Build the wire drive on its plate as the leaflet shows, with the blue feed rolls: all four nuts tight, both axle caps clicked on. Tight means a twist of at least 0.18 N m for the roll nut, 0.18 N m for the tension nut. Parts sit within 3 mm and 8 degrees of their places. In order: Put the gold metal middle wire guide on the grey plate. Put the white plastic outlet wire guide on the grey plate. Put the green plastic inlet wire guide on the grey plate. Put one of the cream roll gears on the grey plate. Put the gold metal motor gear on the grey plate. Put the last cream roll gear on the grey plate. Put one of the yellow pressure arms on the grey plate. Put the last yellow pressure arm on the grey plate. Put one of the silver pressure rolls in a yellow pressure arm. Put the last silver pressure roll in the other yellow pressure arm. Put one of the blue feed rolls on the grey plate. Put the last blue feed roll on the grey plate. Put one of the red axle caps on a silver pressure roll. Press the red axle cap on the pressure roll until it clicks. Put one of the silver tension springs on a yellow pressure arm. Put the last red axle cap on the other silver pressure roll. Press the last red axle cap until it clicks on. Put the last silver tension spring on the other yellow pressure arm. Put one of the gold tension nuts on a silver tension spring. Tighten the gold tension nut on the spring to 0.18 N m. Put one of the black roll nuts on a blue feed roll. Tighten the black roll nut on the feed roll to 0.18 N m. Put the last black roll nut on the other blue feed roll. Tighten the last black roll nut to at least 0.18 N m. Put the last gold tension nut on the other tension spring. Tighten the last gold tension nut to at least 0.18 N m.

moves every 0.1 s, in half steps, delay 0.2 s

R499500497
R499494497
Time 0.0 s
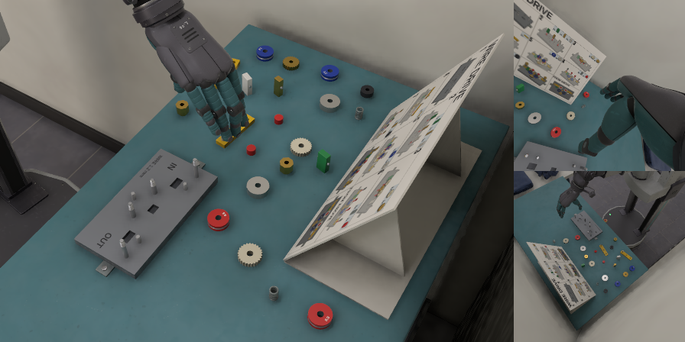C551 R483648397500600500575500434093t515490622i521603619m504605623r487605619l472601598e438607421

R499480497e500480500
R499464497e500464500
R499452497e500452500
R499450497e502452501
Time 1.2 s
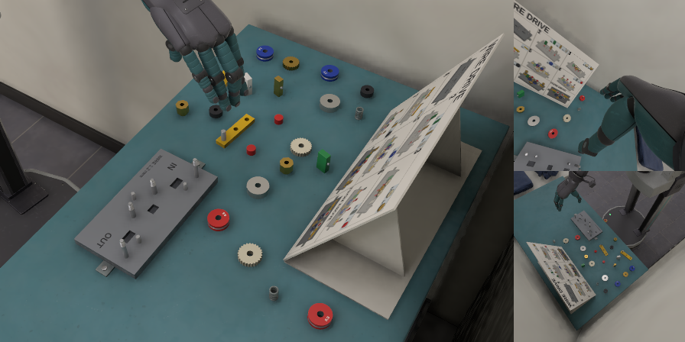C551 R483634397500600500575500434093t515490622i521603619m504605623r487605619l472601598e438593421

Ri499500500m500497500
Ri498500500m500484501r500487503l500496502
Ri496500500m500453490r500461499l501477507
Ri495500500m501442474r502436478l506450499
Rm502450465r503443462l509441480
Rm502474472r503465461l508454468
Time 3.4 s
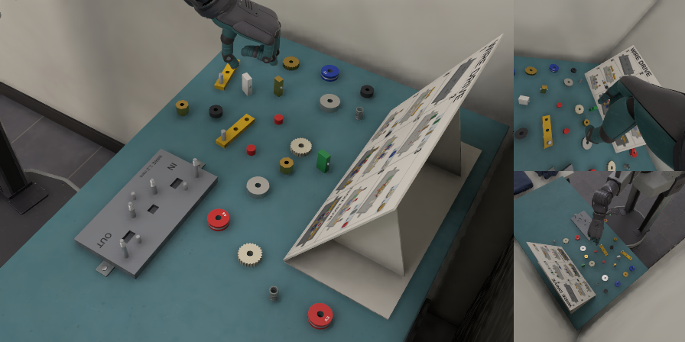C551 R502676454499600499596501529023t515517622i515575623m506536587r492531579l482532571e450626445

R539608611503440499500t500507500i500494500
R531598588503452499500t500507500
R519582564503466499500t500499499i500494499r500500499
R510554535503480499500t501508497i502487498m500499497r500499497l501500498
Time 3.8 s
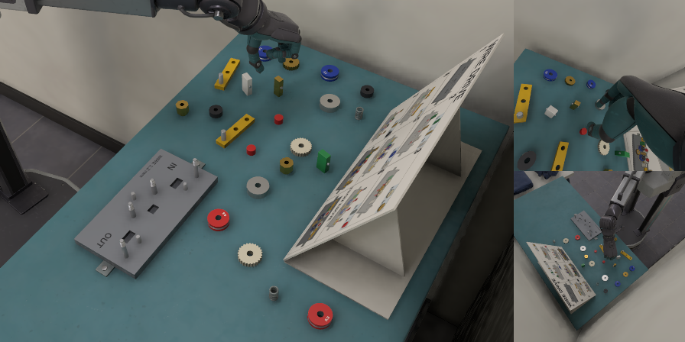C551 R509698475499600499577501563013t515524622i515568623m506536587r492531579l482532571e464644456

R505528516503490499500t500502500i500501500m501500500r500500499l501500500
R503510504t500505500i500498500
Rt499499501i498507501m500501501
R501500498i499504500
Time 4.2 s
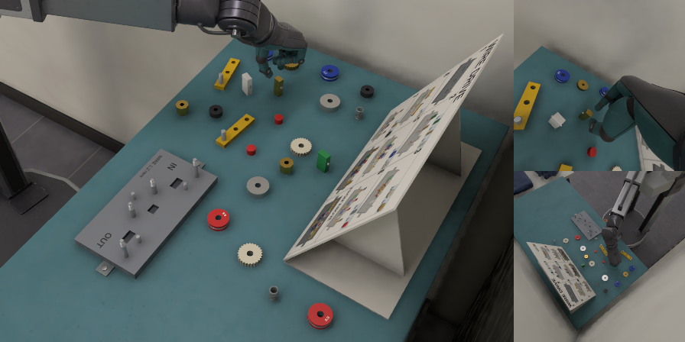C551 R510703479500600500573500569008t515527621i516564622m507536586r492531577l482532570e467651458

hold
R499500497
hold
hold
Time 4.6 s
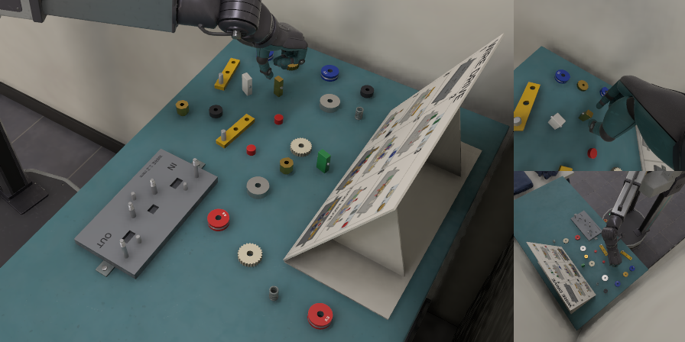C551 R510704479500600500573500568010t515527622i515568622m506537587r492531578l482532570e468652458

hold
hold
hold
R500498496
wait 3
R501500498500504500500
R502500501500506500500
R501510503500508500500
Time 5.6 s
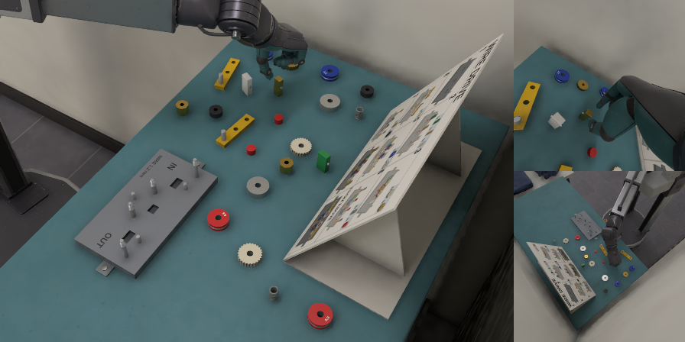C551 R510703479500600500574500568010t515527622i515568622m506537587r492531578l482532570e467651458

R501524503500508500500t500502500i500503500
R502540501500506500500t500505500i500499500
R502546501i500499500
R500536500t500504500i500499500
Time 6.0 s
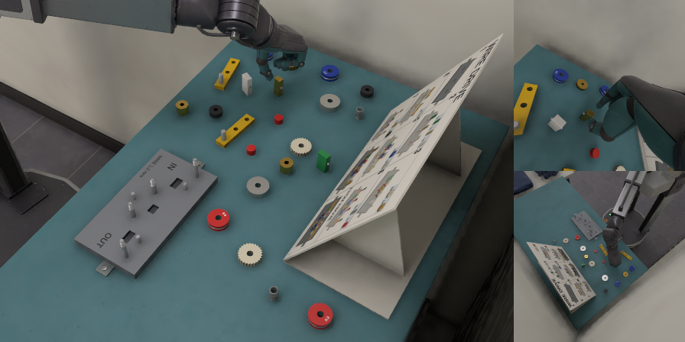C551 R510708480499600500577500564009t515528622i515569622m506537587r492531578l482532570e467656460

R499520497t500504500i500499500
R499508497
Rt500503500
Rt500503500i500499500
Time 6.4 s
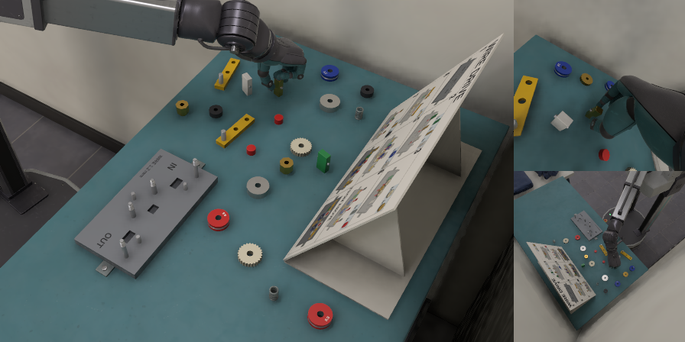C551 R511714480500600500577500564004t515533622i515567623m506537586r492531578l482532570e467660460

Rt500503500
Rt500503500i500499500
Rt500503500i500499500
Rt500503500i500499500
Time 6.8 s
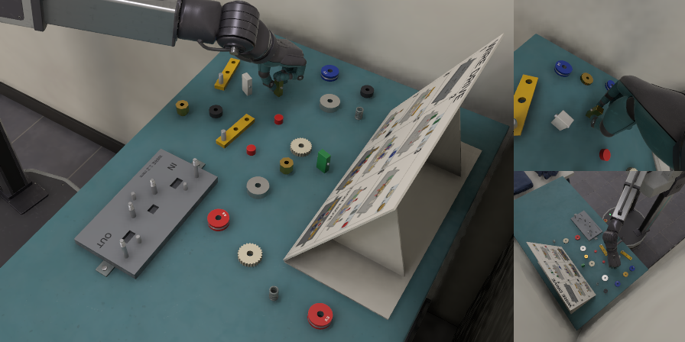C551 R511714480500600500577500564000t515537622i515566623m506537586r492531578l482532570e467660460

Rt500503500i500498500
Rt499503500
Ri500498500
Rt500499500i501496499
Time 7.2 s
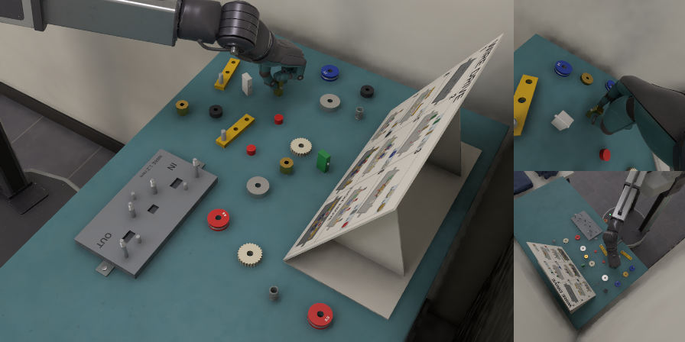C551 R511714480500600500577500564000t515539622i515565623m506537586r492531578l482532570e467660460

Rt500502499i500497500
R499498497t501510496i501491498m500498497r500499497l501500498
R496488491500502500500t502517492i502486496m500498496r500499496l501499496
R490472481500504500500t502518492i502483496m500498496r500499496l502499496
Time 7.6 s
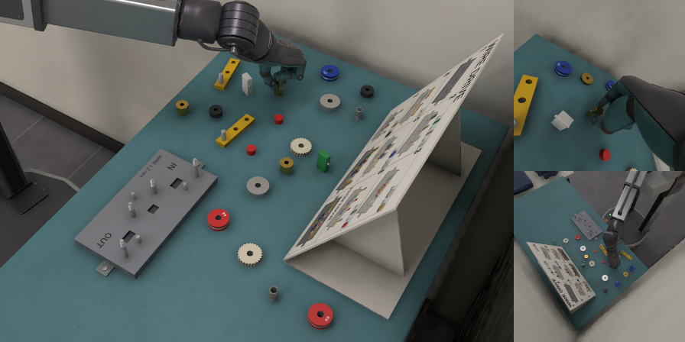C551 R511714480500600500577500564000t515539622i516563622m506537586r492531578l482532570e467660460

R477442460500510500500m500498496r500499496l502499496
R460418436500518500500t502516493i503484496m501498496r500499496l502500496
R442414410500526500500m501498496r500499496l501499496
R430428392500530500500t502517492m501498496r500499496l501499496
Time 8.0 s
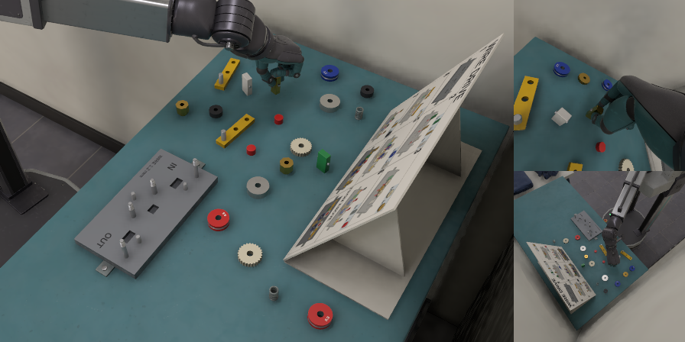C551 R506703472500600500582500558000t515540621i516562622m506535583r492530573l483531564e460651455

R426456383502534501500m500499496r500499496l500499496
R424482382502534501500m500499496r500499496
R423496379499536502500i501486496m500499496r500499496
R423500376499536502500m500499496r500500496l501501499
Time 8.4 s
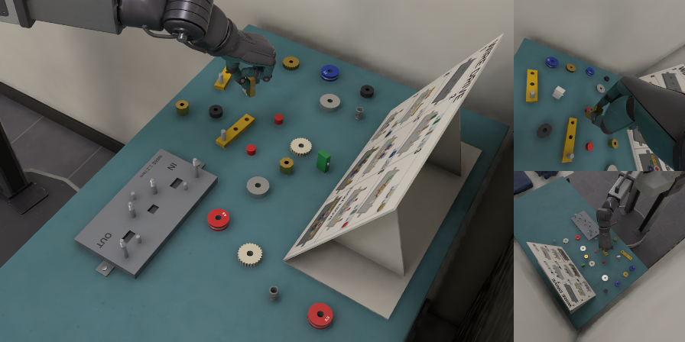C551 R491693449500600501593499537000t516540621i517561622m507534580r492528569l483530559e442642440

R422500378499536502500m500499496l501501499
R423500379499534502500i502485496m500499496
R422500378497534501500m500499496r499500497l500501499
R423502376497536501500m500499496
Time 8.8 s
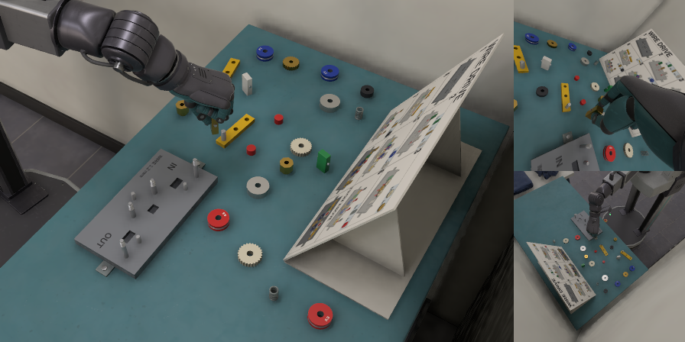C551 R474692424500600501599500512000t515541621i516562622m507533575r492528566l484530558e424642426

R422502378499536502500m500499496
R423502379499536502500
R423502376499536502500
R421500375499536502500
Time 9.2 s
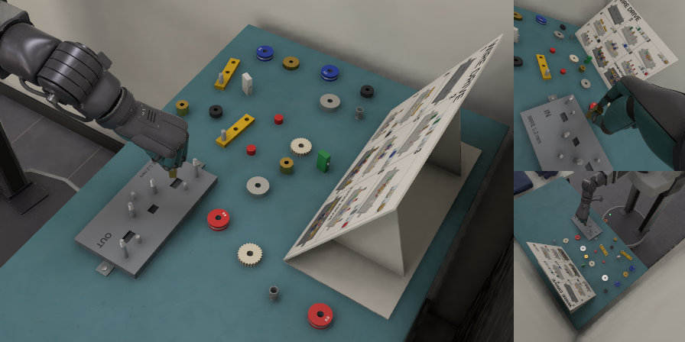C551 R460692403501600501599500490000t515541621i516562622m507532572r492528564l483531556e409642412

R422500378499536502500
R424502382497534501500
R430502387497532501500
R436502398499530502500
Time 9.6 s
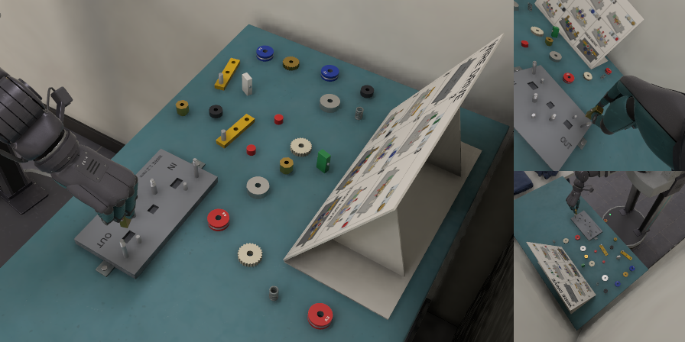C551 R443692378501600501594500465000t515541621i516562622m507532571r492528564l483531556e396642398

R451502420499524502500
R465502444499516502500
R480504466499510502500
R490508481
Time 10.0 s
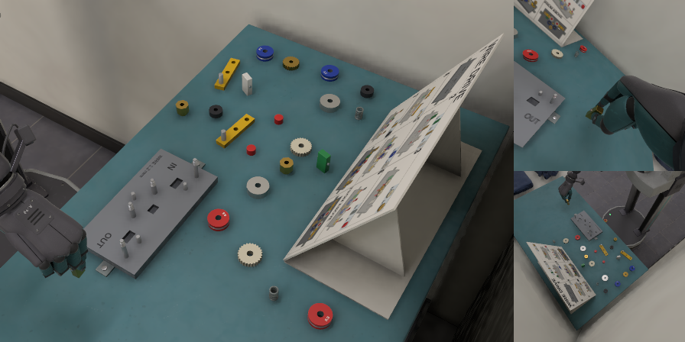C551 R431693359501600501585500448000t515541621i516562622m507532571r492528564l483531556e389642388

R498506492497502501500
hold
hold
hold
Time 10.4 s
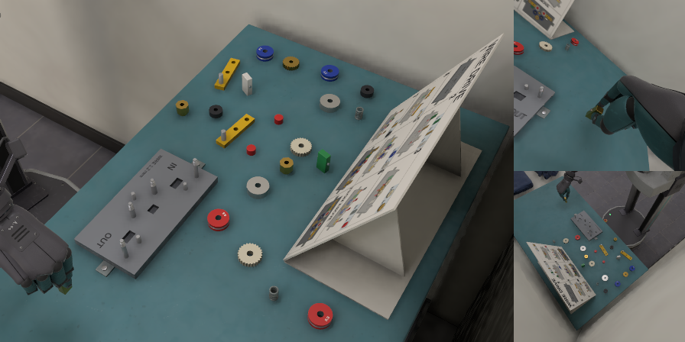C551 R429693356501600500583500445000t515541621i516562622m507532571r492528564l483531556e388643387

hold
R502502501
Rt503516493m500500499r500501498
hold
hold
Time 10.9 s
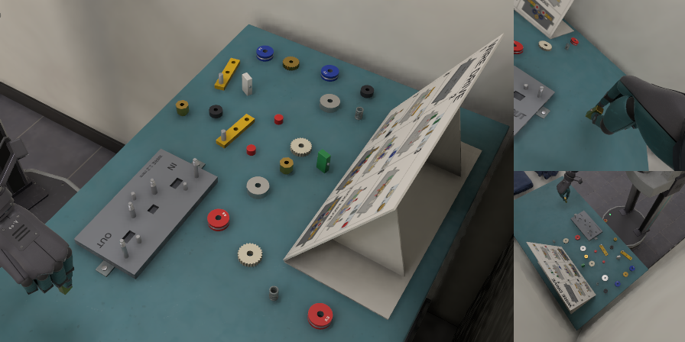C551 R429694356500600500583500445000t515541621i516562622m507532570r492529564l483531556e389643387

B499502500
B497510500
B495521500
B492531500
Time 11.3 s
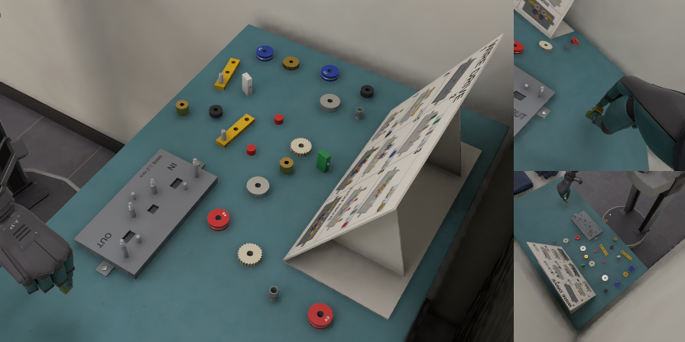C551 R430694357501600500583500445000t515541621i516562622m507532570r492529564l483531556e389643389

B490539500
B488546500
B487551500
B486553500
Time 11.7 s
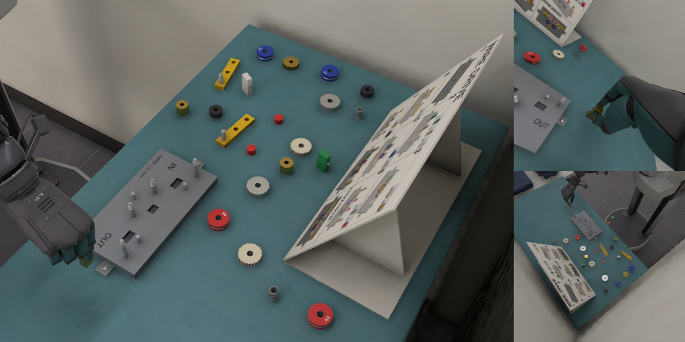C551 R437694372501600500584500445000t515541621i516562622m507532570r492529564l483531556e396643403

B486553500
B487550500
B489545500
B490537500
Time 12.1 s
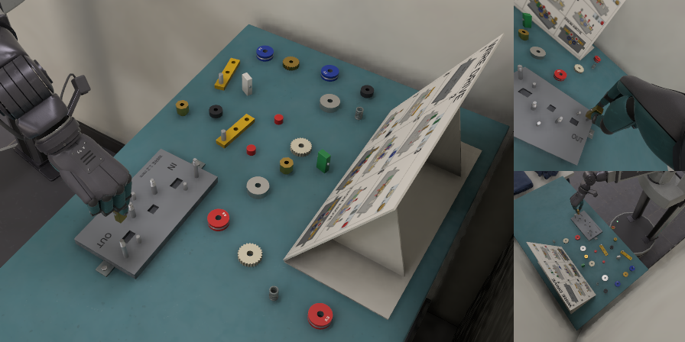C551 R447694392500600500584500445000t515541621i516562622m507532570r492529564l483531556e407643424

B492528500
B496517499
hold
hold
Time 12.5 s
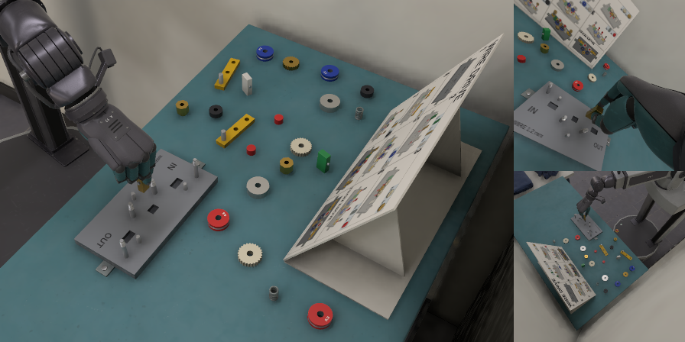C551 R453694404500600500583500445000t515541621i516562622m507532570r492529564l483531556e412643435

hold
hold
hold
hold
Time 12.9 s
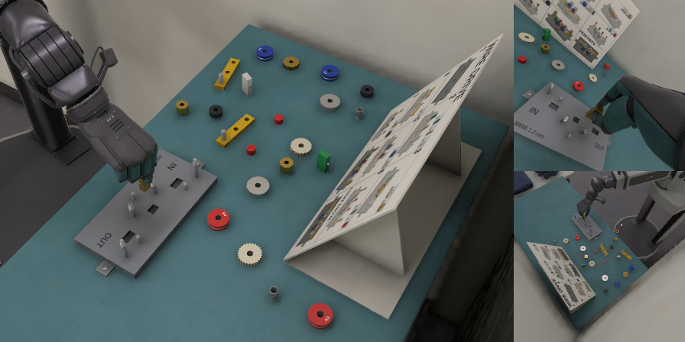C551 R453694403500600500583500445000t515541621i516562622m507532570r492529564l483531556e412643435

hold
R501514498
R501532498
R498552499
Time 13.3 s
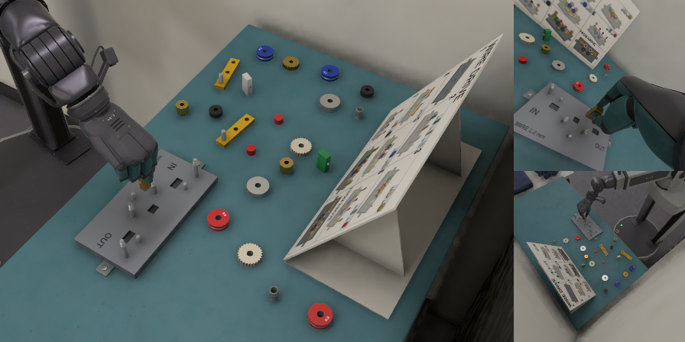C551 R453696403500600500583500445000t515541621i516562622m507532570r492529564l483531556e412644435

R498564499
R501552498
R501530498
R500512500
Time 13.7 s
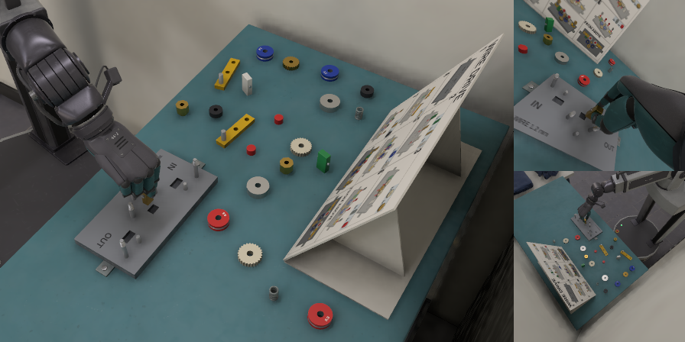C551 R453706403500600500583500445000t515541621i516562622m507532570r492529564l483531556e412653435

R500504500
hold
hold
hold
R503502499
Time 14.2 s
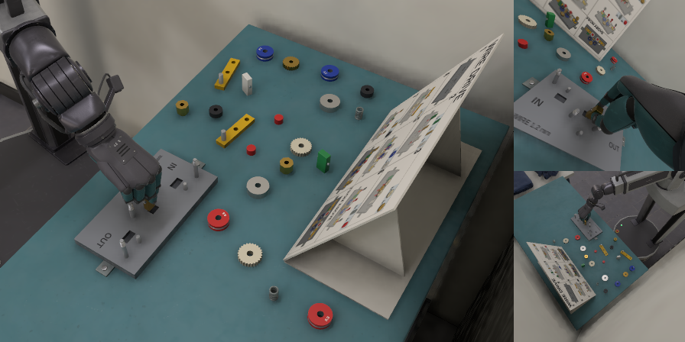C551 R453708403500600500583500445000t515541621i516562622m507532570r492529564l483531556e412654435

R507504499
R509504500
R504504500t503515494i503484496
R502504501
R500506500
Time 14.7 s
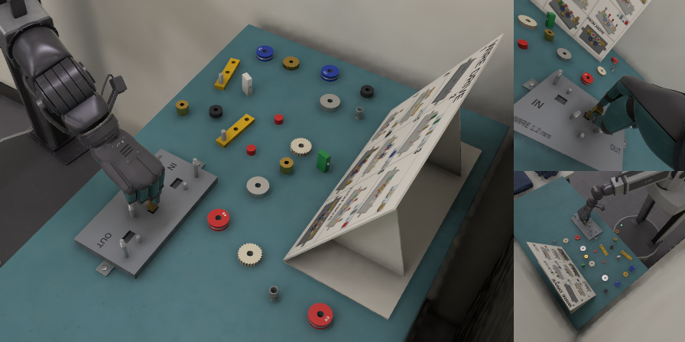C551 R454709404500600500583500445000t516540622i516561622m507532570r492529564l483531556e413655435

R501510498t502517493
R499512497
R499510497
R501500498
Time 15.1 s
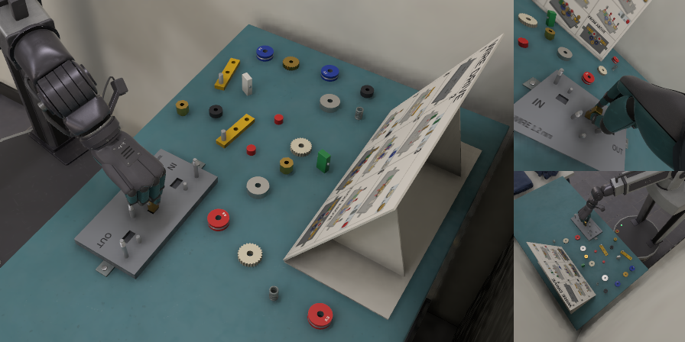C551 R454710404501600500583499445000t516540622i517561622m507532570r492529564l483531556e413656435

R502498501
hold
hold
hold
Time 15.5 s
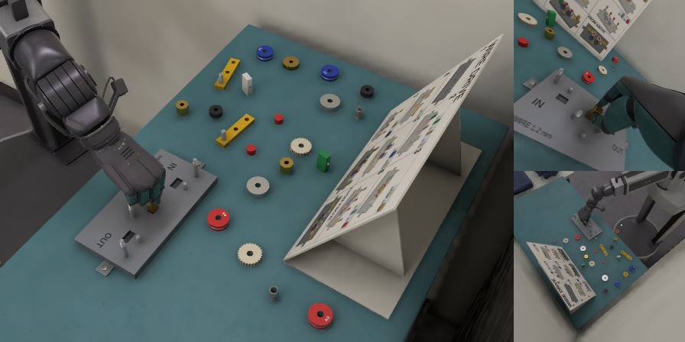C551 R454710404500600500583500445000t516539622i517561622m507532570r492529564l483531556e413656435

hold
Rt503518492i501486496
R501498498501500503500
R501496498501502503500
R499498497500506500500
R499500497500510500500
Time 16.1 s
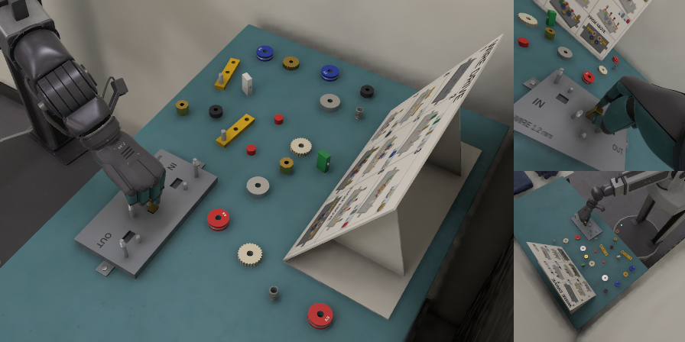C551 R454710404499600500583501444000t516539622i516561622m507532570r492529564l483531556e414656435

R498504499
R500506500
R501508498
R501510498
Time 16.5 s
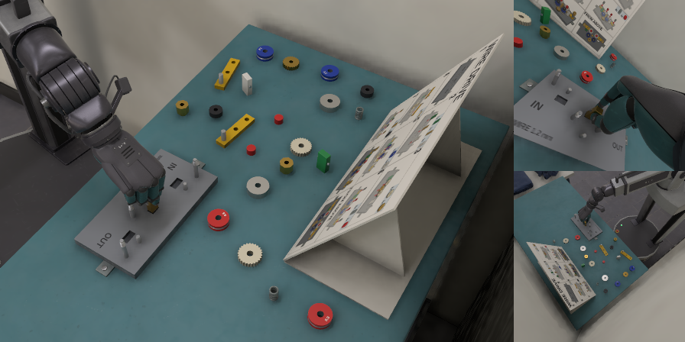C551 R454710404499600500581501441000t516539622i516561622m507532570r492529564l483531556e414656436

R501510498
R501508498
hold
R501500498t503517492
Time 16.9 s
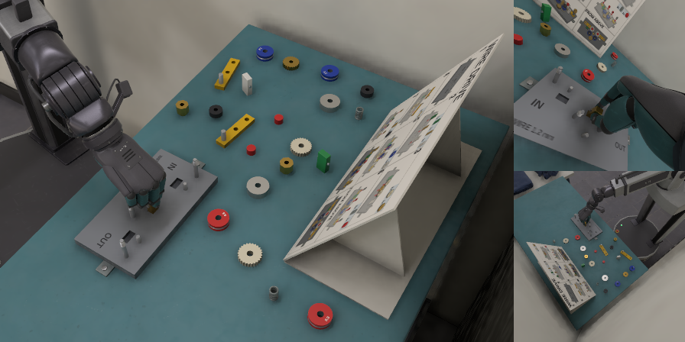C551 R454712404499600500581501441000t516539622i516561622m507532570r492529564l483531556e414657436

hold
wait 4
R498500499t503514494i502489497r500500499
R498498499499500497500t501506498i501496499
Rt500499500i500501500r499500500l499500500
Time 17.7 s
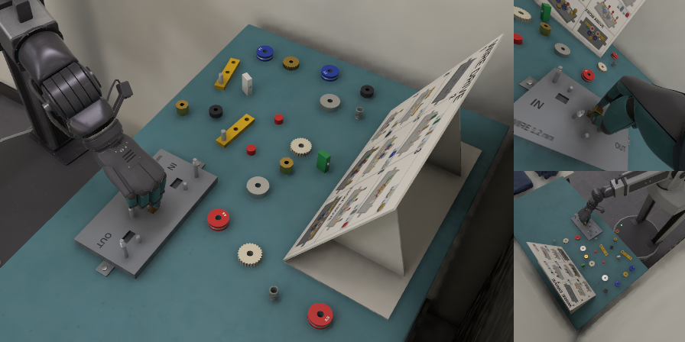C551 R454712404499600500581501441000t516539622i516561622m507532570r492529564l483531556e414657436

Rr499500500l499500500
Rt500499500r500500499l501500500
Rt500499500i499500500r501500500l501500500
Rt500497500i499502501
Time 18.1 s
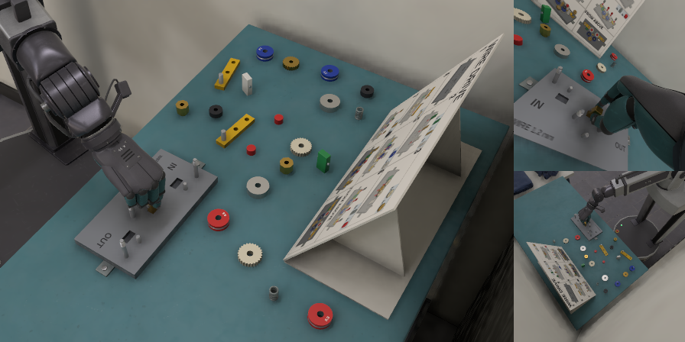C551 R454712404501600500581499441000t516538622i516563622m507532570r491529564l482531556e414657436

R501496498t500491500i499506501m500500503r500500503l500499504
R500488500m500499507r499501507l500500505
R503476504500498500500t500497500i500501500m500502511r499501506l500500507
R508456514500494500500t499497500i500502500m500502507l500501510
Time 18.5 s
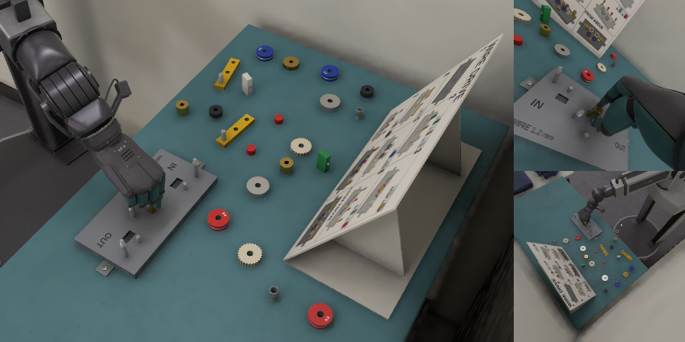C551 R454711404501600500581499441002t516532622i515566623m507532571r492529566l483531557e414656436

R517444528500488500500t499498500m500501504r500500505
R530456553502476501500i500501500m500501503r500500505l500501505
R543478579502464501500t500498500m500501503r500501503l500502504
R554492599500456500500m500501503r500501502l500501502
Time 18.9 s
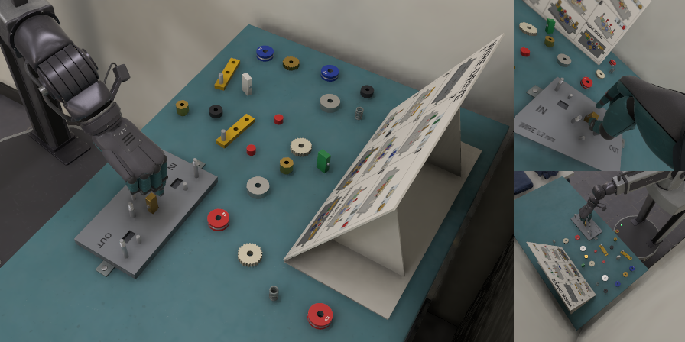C551 R456702408500600500584499446007t515528622i515569623m507533580r492530574l482531567e415649440

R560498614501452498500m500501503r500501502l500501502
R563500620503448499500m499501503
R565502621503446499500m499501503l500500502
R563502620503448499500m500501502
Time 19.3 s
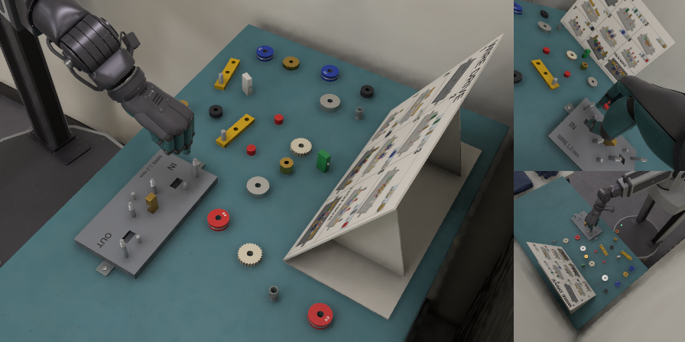C551 R468700430500600499597500476009t515527622i515568623m507535584r492531577l482532569e423647452

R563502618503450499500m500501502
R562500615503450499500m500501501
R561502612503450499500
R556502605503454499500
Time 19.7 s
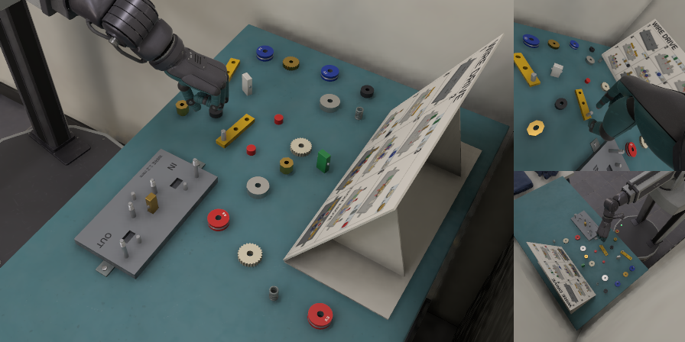C551 R481700455500600499599501513010t515527622i515568623m506536587r492531578l481532571e435647463

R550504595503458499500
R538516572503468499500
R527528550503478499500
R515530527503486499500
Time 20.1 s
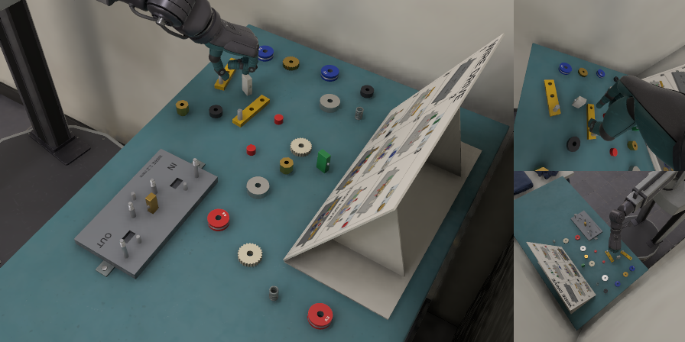C551 R492700477500600499590501543010t515527622i515568623m506536587r492531578l481532571e447649472

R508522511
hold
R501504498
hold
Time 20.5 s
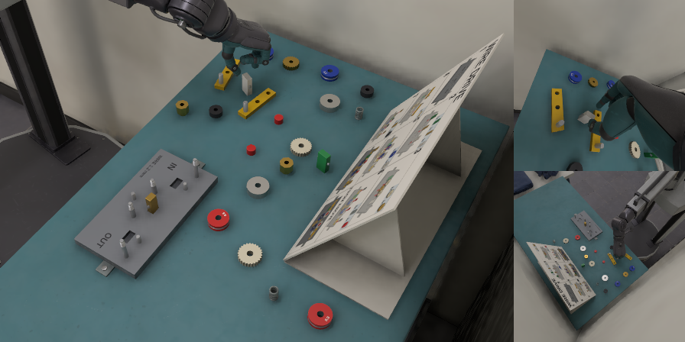C551 R495706482500600500586500551010t515527622i515568623m506536587r492531578l481532571e450653474

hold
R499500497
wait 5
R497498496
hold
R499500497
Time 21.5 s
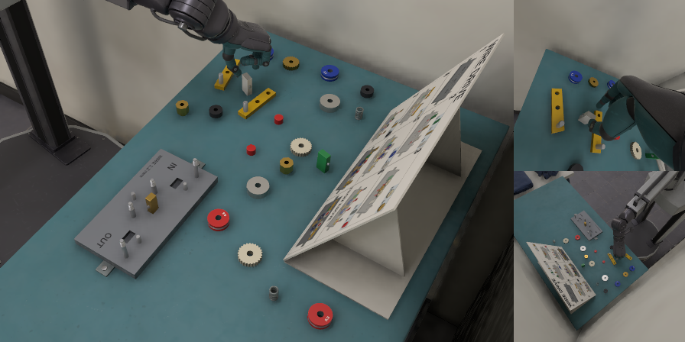C551 R495706482500600500586500551010t515527622i515568623m506536587r492531578l481532571e450653474

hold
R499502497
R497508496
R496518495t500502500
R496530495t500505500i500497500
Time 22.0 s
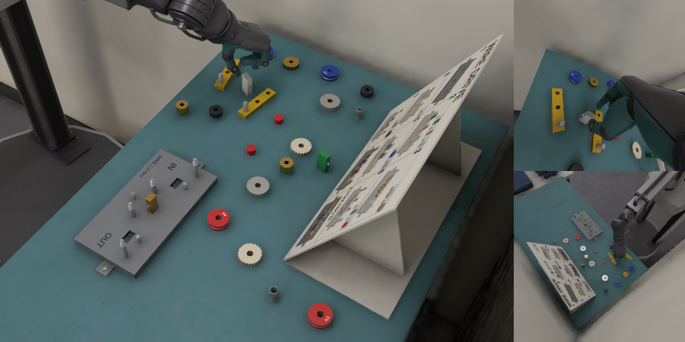C551 R495706482500600500586500551010t515527622i515568623m506536587r492531578l481532571e450653474

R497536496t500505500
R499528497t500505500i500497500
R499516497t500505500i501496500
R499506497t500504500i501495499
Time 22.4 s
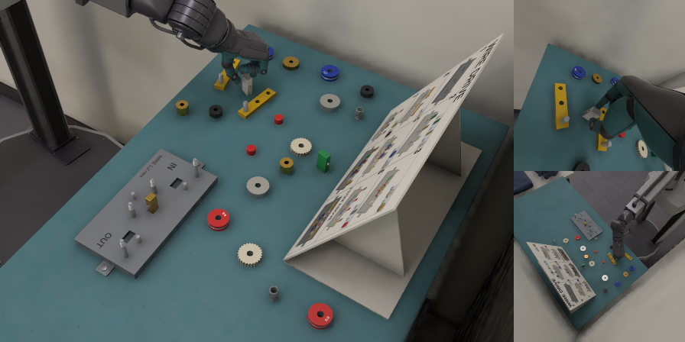C551 R494713482500600500586500551005t515531622i515566623m506536587r492531578l481532571e449659473

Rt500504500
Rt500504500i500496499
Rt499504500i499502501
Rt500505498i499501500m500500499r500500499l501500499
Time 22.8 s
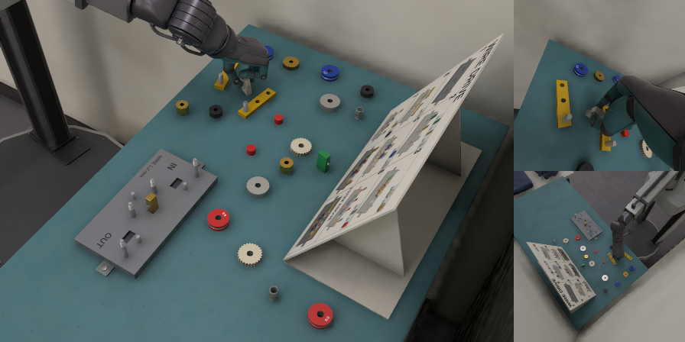C551 R494714482500600500586500551000t515536622i516561622m506536587r492531578l481532571e449659473

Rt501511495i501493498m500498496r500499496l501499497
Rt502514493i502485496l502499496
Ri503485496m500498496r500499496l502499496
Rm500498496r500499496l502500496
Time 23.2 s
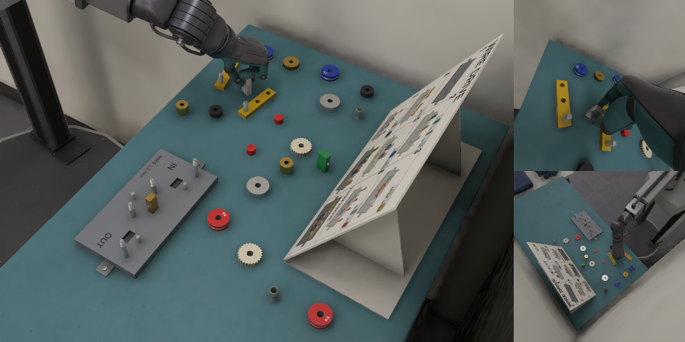C551 R494714482500600500586500551000t515540621i516562622m506536585r492531576l482532569e449659473

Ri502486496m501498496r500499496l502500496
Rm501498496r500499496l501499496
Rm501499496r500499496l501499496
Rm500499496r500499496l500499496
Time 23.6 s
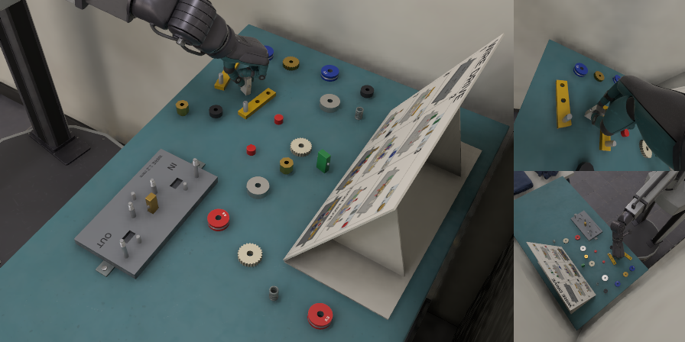C551 R494714482500600500586500551000t515539621i516561622m507534581r492529572l484531563e449659473

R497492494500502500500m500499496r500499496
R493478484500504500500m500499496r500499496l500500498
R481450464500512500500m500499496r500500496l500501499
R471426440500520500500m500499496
